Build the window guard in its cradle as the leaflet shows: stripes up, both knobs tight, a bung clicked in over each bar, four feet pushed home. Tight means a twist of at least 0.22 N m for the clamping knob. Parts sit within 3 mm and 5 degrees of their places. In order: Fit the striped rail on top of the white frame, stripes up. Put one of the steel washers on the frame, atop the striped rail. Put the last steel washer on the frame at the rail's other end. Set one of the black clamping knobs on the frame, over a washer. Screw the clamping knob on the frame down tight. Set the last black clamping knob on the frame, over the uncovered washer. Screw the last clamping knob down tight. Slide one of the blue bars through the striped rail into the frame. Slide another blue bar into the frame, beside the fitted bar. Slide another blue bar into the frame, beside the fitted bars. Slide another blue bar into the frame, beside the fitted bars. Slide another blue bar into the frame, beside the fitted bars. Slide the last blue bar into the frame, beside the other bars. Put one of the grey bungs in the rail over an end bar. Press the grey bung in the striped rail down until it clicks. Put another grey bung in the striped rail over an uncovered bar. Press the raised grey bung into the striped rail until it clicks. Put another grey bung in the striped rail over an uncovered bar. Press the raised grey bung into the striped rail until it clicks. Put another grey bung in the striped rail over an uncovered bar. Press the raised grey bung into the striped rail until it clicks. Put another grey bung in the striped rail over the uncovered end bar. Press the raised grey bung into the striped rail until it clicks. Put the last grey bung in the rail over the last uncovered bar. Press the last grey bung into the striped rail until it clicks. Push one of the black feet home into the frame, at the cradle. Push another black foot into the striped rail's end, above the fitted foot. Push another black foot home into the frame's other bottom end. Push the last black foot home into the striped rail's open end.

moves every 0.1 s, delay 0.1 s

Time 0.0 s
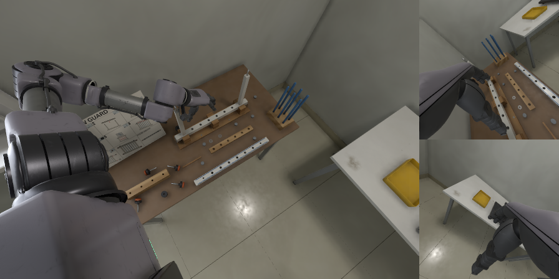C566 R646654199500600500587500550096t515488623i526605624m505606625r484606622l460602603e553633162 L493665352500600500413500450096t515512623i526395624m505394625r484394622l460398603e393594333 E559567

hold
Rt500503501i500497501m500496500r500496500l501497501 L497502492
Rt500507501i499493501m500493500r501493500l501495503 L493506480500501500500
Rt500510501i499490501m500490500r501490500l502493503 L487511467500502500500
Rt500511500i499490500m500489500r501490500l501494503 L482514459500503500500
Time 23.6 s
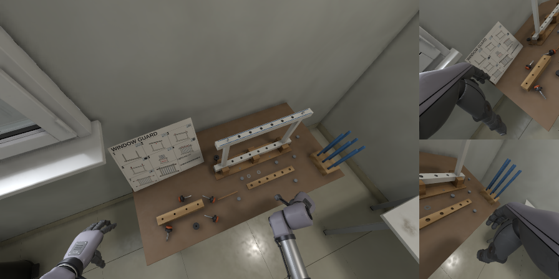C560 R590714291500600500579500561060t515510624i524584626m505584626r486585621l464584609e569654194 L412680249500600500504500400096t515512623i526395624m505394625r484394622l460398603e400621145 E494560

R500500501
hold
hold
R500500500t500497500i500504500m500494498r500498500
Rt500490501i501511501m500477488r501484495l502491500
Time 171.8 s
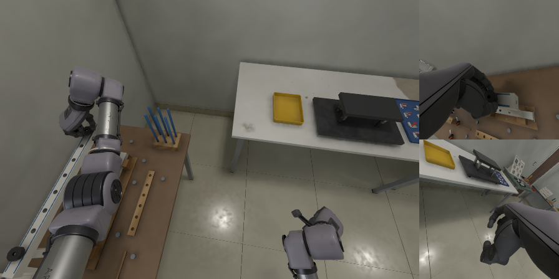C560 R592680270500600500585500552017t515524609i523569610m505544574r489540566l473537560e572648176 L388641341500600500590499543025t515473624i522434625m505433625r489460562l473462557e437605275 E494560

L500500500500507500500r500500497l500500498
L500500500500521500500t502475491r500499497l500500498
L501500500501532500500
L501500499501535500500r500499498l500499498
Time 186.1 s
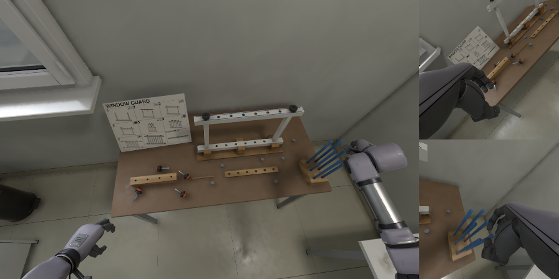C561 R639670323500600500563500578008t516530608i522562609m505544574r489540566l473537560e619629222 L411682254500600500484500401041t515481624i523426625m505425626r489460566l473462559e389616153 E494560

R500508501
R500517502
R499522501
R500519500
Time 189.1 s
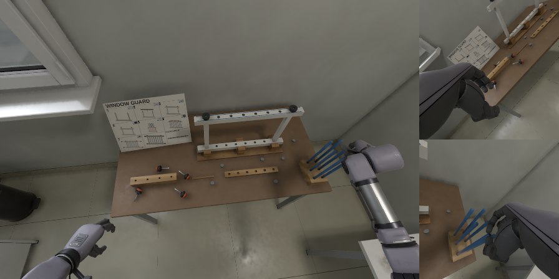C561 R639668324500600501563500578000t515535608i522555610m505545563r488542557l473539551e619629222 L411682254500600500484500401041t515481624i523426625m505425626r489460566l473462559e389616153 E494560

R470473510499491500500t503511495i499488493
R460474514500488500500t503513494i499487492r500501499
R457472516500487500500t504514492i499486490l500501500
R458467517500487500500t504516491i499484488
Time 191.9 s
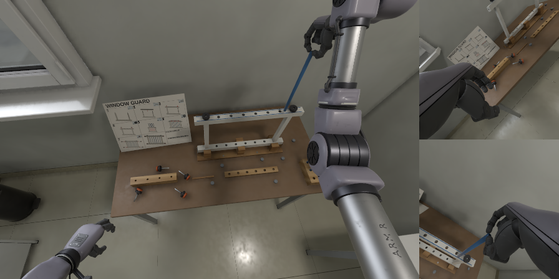C561 R580591376500600500490500599000t514535608i522555610m505545563r488543556l472541551e568591290 L411682254500600500484500401041t515481624i523426625m505425626r489460566l473462559e389616153 E494560

hold
hold
hold
hold
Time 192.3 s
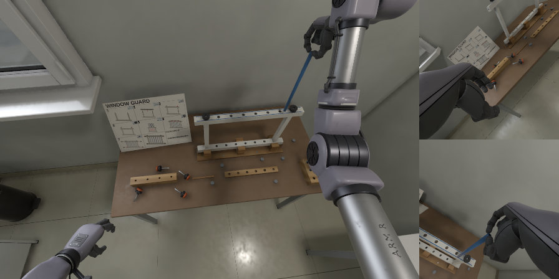C561 R580591376500600500490500599000t514535608i522555610m505545563r488543556l472541551e568591290 L411682254500600500484500401041t515481624i523426625m505425626r489460566l473462559e389616153 E494560

R496501503
R492501505
R490502506t505516492
R492502505
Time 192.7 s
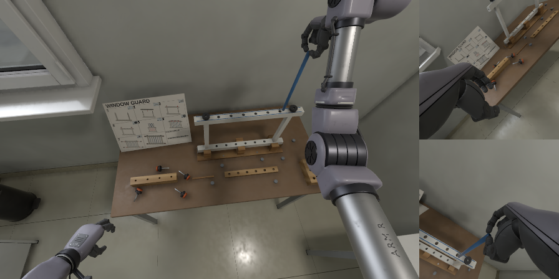C561 R578592378500600500490500599000t515535608i522555610m505545563r488543556l472541551e566590290 L411682254500600500484500401041t515481624i523426625m505425626r489460566l473462559e389616153 E494560

hold
R498500501
hold
hold
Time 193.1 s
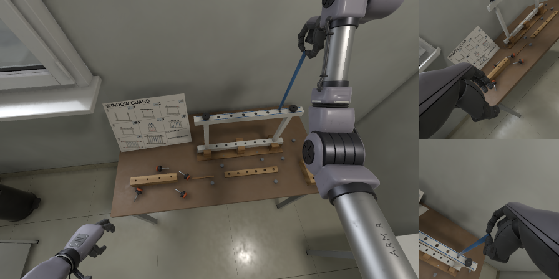C561 R576592378500600500490500599000t515535608i522555610m505545563r488543556l472541551e566590290 L411682254500600500484500401041t515481624i523426625m505425626r489460566l473462559e389616153 E494560

hold
hold
hold
R501501499
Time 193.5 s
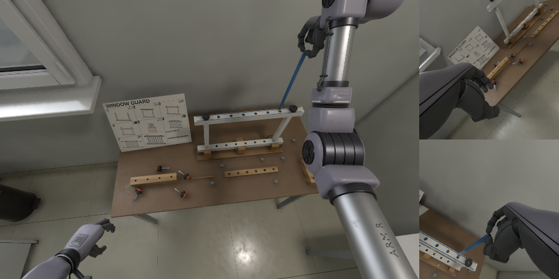C561 R576592378500600500490500599000t515535608i522555610m505545563r488543556l472541551e566590290 L411682254500600500484500401041t515481624i523426625m505425626r489460566l473462559e389616153 E494560

R502503497
R503505496
R502506497
R501506499
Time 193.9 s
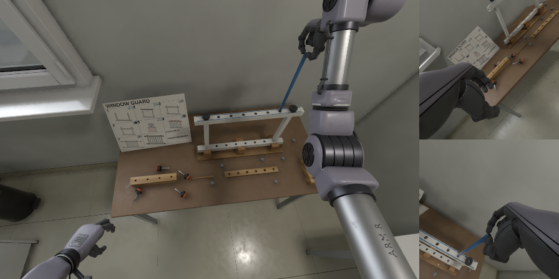C561 R577594377500600501490499599000t515535608i522555610m505545563r488543556l472541551e566592290 L411682254500600500484500401041t515481624i523426625m505425626r489460566l473462559e389616153 E494560

R500506500
R500504500
hold
hold
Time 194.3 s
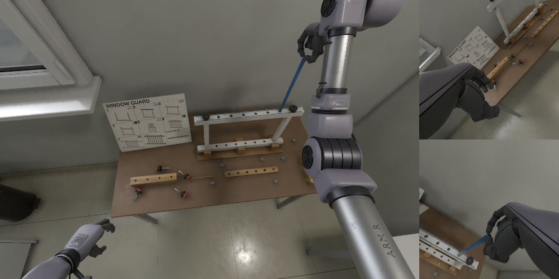C561 R577596377500600500490500599000t515535608i522555610m505545563r488543556l472541551e567594289 L411682254500600500484500401041t515481624i523426625m505425626r489460566l473462559e389616153 E494560

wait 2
R505505500500500502500
R509513500500500504500
R509527500
R503538500
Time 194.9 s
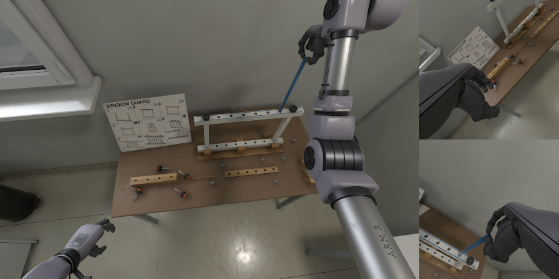C561 R580601377497600501490499599000t515535608i522555610m505545563r488543556l472541551e570597288 L411682254500600500484500401041t515481624i523426625m505425626r489460566l473462559e389616153 E494560

R499550500
R500555500
R501557500
R500558500
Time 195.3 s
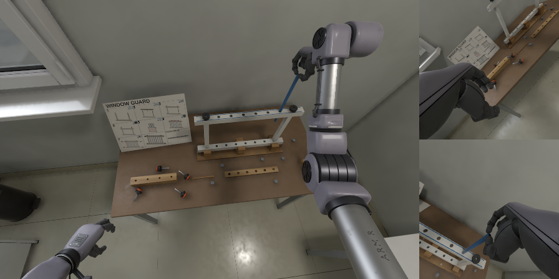C561 R580620377497600500490499599000t515535608i522555610m505545563r488543556l472541551e571609282 L411682254500600500484500401041t515481624i523426625m505425626r489460566l473462559e389616153 E494560

R500556500
R500557500
R500556500
R499552500
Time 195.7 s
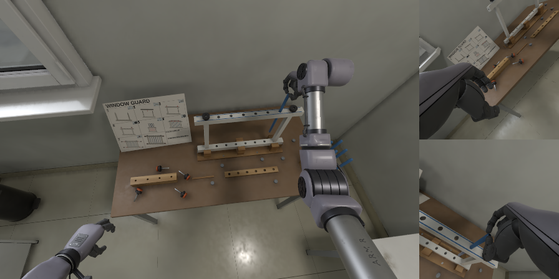C561 R580643377497600500490500599000t515535608i522555610m505545563r488543556l472541551e570618277 L411682254500600500484500401041t515481624i523426625m505425626r489460566l473462559e389616153 E494560

R500541500
R500529500500500500500
R500513500
R500505500
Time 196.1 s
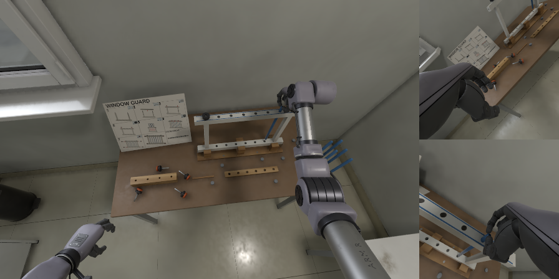C561 R580658377497600500490500599000t515535608i522555610m505545563r488543556l472541551e570621275 L411682254500600500484500401041t515481624i523426625m505425626r489460566l473462559e389616153 E494560

Rt506516492i499483487
hold
hold
hold
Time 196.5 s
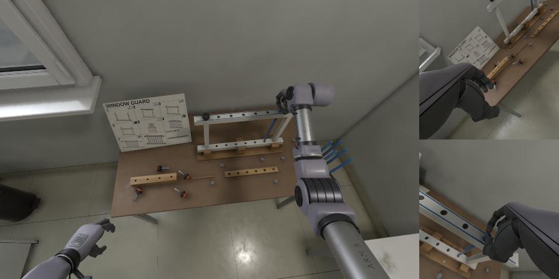C561 R580659377497600500490500599000t516535609i522555610m505545563r488543556l472541551e570621275 L411682254500600500484500401041t515481624i523426625m505425626r489460566l473462559e389616153 E494560

hold
R499499501
hold
hold
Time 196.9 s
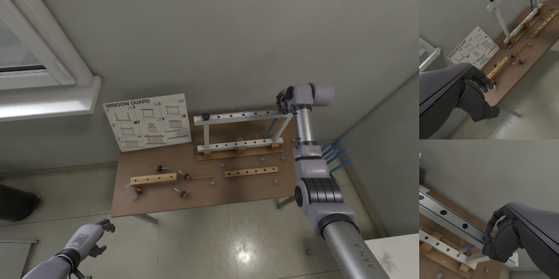C561 R580659377497600500490500599000t516534609i522555610m505545563r488543556l472541551e570621275 L411682254500600500484500401041t515481624i523426625m505425626r489460566l473462559e389616153 E494560

hold
R500500500
R500501501499500500500
R500502501
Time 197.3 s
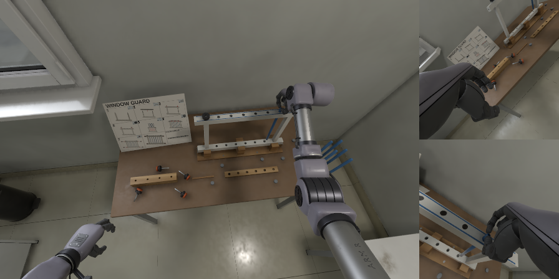C561 R580659377497600500490500599000t516534609i522555610m505545563r488543556l472541551e570621275 L411682254500600500484500401041t515481624i523426625m505425626r489460566l473462559e389616153 E494560

R500501501499500500500
R500501500499500500500
R500501500498500500500
hold
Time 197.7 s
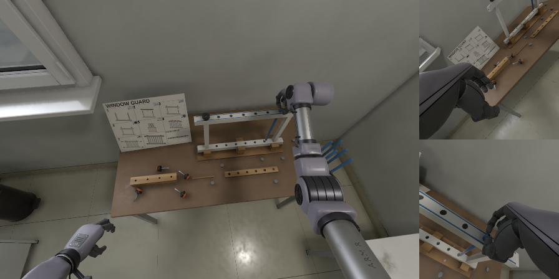C561 R580659377497600498490502599000t516534609i522555610m505545563r488543556l472541551e569620276 L411682254500600500484500401041t515481624i523426625m505425626r489460566l473462559e389616153 E494560

hold
hold
hold
hold
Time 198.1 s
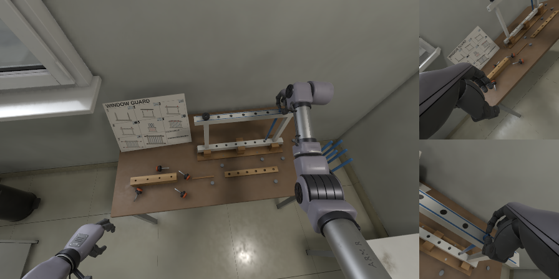C561 R580660377497600497490503599001t516534609i522555610m505545563r488543556l472541551e569619276 L411682254500600500484500401041t515481624i523426625m505425626r489460566l473462559e389616153 E494560

R501501500500500501500
hold
R501501500500500501500
R500501500499500501500
R501501500499500502500t504517490i499485488
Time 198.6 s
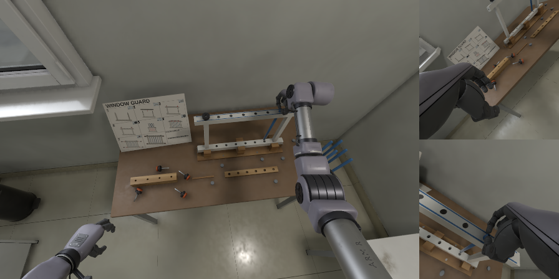C561 R580660377495600497490503599001t516534609i522555610m505545563r488543556l472541551e570619276 L411682254500600500484500401041t515481624i523426625m505425626r489460566l473462559e389616153 E494560

R501501500
hold
hold
hold
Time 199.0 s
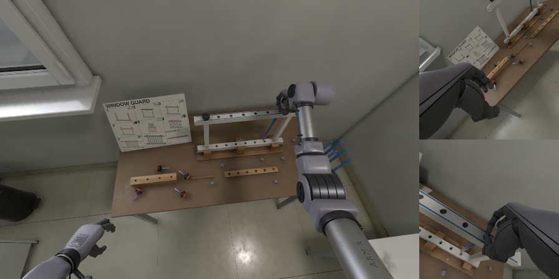C561 R580661377494600496490503599001t516534609i522555610m505545563r488543556l472541551e570619276 L411682254500600500484500401041t515481624i523426625m505425626r489460566l473462559e389616153 E494560

hold
hold
hold
R499500500499500500500
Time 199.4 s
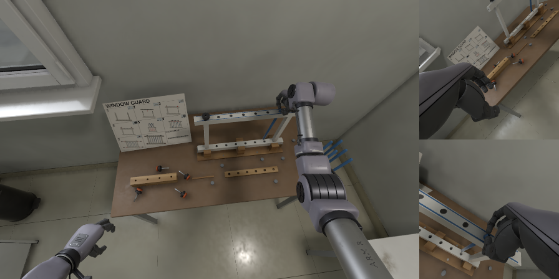C561 R580661377494600496490503599001t516534609i522555610m505545563r488543556l472541551e570619276 L411682254500600500484500401041t515481624i523426625m505425626r489460566l473462559e389616153 E494560

R499501501498500499500
R499501501498500499500
R500500501498500499500
R500501500498500500500
